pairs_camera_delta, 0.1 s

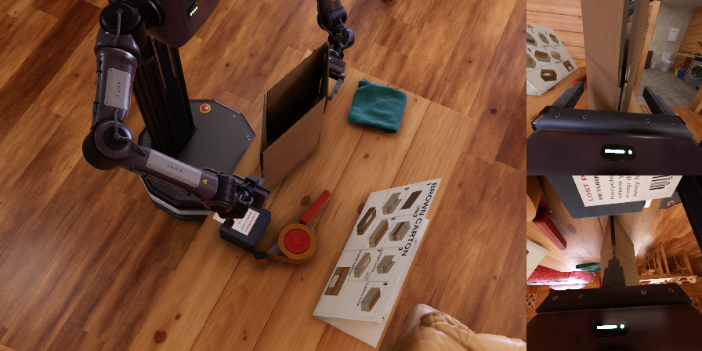R -11 18 1619, 32 -27 91, -89 -42 19, 0. L 154 -268 1754, -46 80 -37, -89 -42 19, 110. Base. Camera 1624, 0 -42 -91

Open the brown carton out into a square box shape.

R: position x=+1 y=-2 z=+1 rotation rx=+0.2 ry=+0.0 rz=-0.1 grip=+2 | L: position x=-2 y=+3 z=-2 rotation rx=+0.0 ry=+0.1 rz=+0.0 | base forward=+0 left=+0 turn_left=+0.0
